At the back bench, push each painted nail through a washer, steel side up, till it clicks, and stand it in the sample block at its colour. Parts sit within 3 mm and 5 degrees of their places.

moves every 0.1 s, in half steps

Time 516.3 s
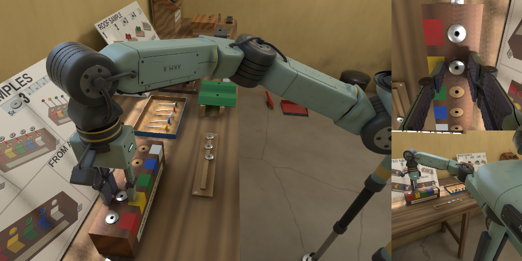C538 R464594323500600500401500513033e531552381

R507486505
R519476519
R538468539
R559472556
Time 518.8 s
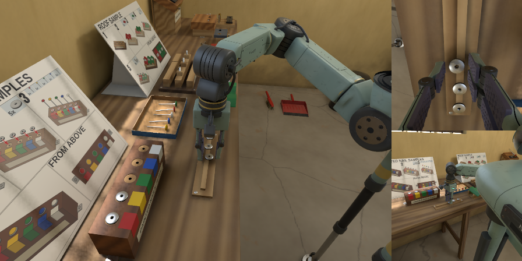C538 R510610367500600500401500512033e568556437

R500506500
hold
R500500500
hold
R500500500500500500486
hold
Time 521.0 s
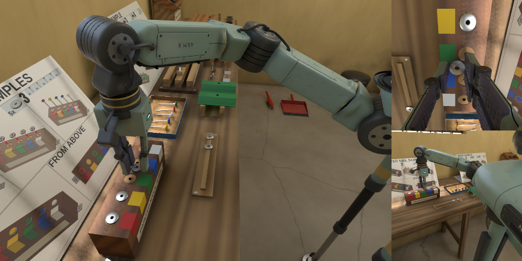C538 R470590337501600500401501513022e535549393

R480516487
R492510497
hold
hold
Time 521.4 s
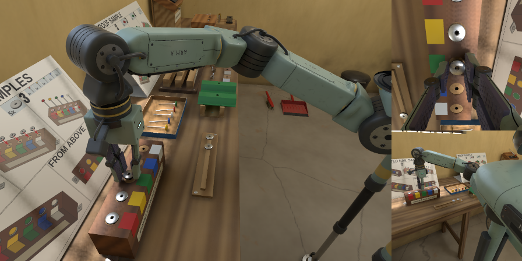C538 R466592334500600500401500513022e534551391

hold
R500504500
R500510500
R500512502
R502510502
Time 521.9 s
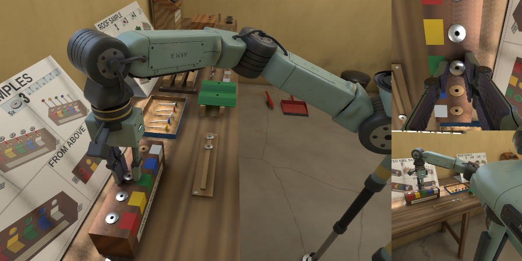C538 R466594335500600500401500513022e534551391

R502506500
R500502500
hold
hold
R500500500500500500511
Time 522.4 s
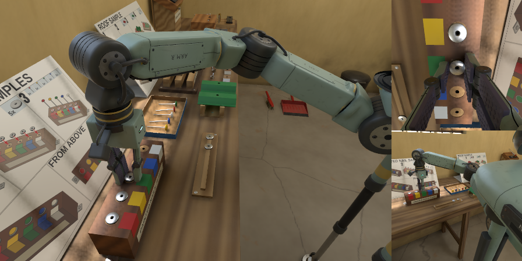C538 R466595335500600500401500513022e534552392

hold
hold
hold
R502496502
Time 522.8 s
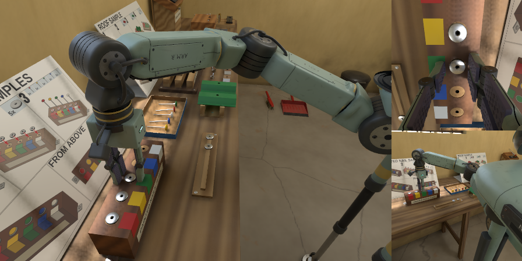C538 R466594335500600500401500513033e534551392

R505486505
R519476519
R538470537
R557472557
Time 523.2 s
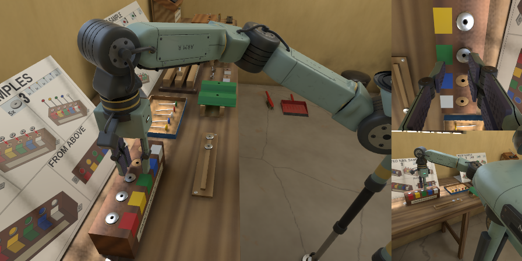C538 R470590339499600500401499513033e537549397

R573482570
R578496576
R580506577
R580514577
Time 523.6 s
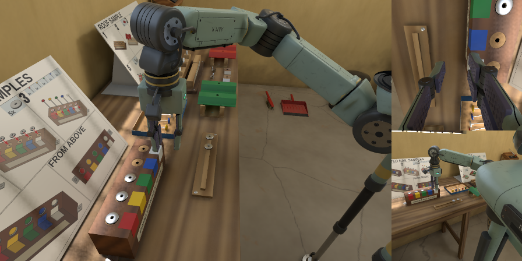C538 R485588353499600500401499513033e550546417

R582522579
R577530574
R571542569
R559550556
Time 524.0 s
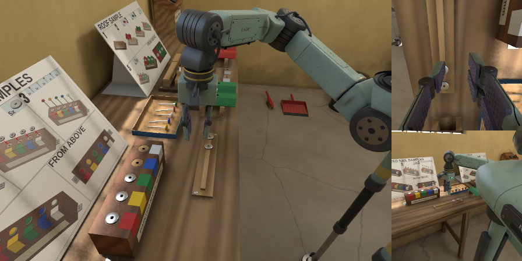C538 R504595371499600500401499513033e567550434

R544552542500498498500
R528546526
R514532514
R505516503
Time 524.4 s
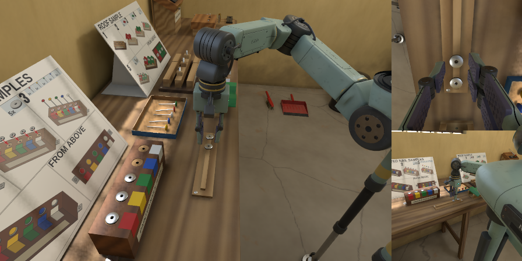C538 R510604377499600500401499512033e575555441

hold
R500502500
hold
hold
R500504500
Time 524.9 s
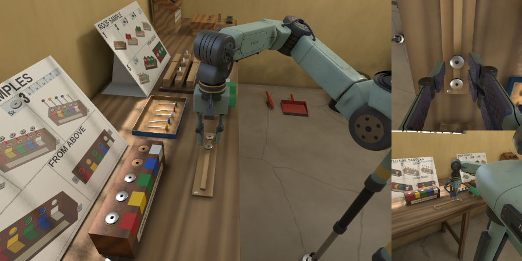C538 R511605377500600500401500512033e575556441

R500512500
R500518500
R500522502
R500520500
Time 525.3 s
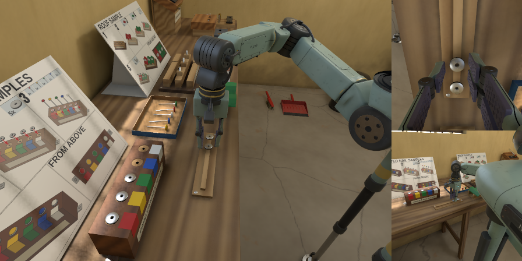C538 R511609378500600500401500512033e575557441

R500514500
R498506500
hold
R500500500
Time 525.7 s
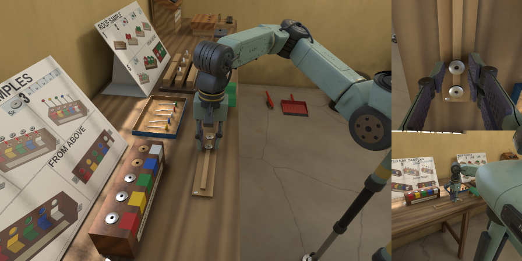C538 R510611378500600500401500512033e574558441

hold
R500500500500500500486
hold
hold
hold
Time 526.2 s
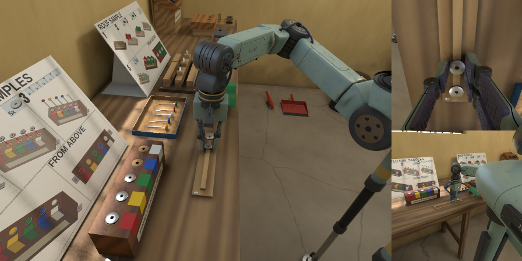C538 R510611378500600500401500512022e574558441

hold
hold
R500498500
R498484498
R493468495
